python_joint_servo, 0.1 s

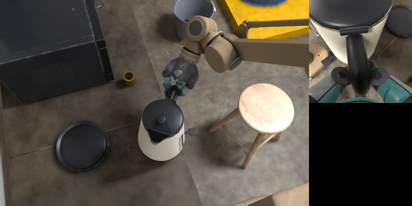R joints -19 57 136 43 105 9, 533 328 1048, -47 53 -71, 88 38 -30, 33, tips 0 -7 117, 8 5 119, -55 32 121. Torso joints 251. Camera 139 506 1890, 41 -13 -90, -29 -96 0
arm.servo_j([-0.339, 0.995, 2.369, 0.743, 1.840, 0.154])
arm.gripper.move(0.033)
arm.move_thumb(0.000, -0.007, 0.117)
arm.move_index(0.008, 0.005, 0.119)
arm.move_middle(-0.055, 0.032, 0.121)
torso.move(0.251)

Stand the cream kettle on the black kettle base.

arm.servo_j([-0.331, 1.005, 2.367, 0.776, 1.859, 0.168])
arm.gripper.move(0.018)
arm.move_thumb(0.001, 0.010, 0.102)
arm.move_index(-0.014, -0.009, 0.094)
arm.move_middle(-0.026, 0.016, 0.117)
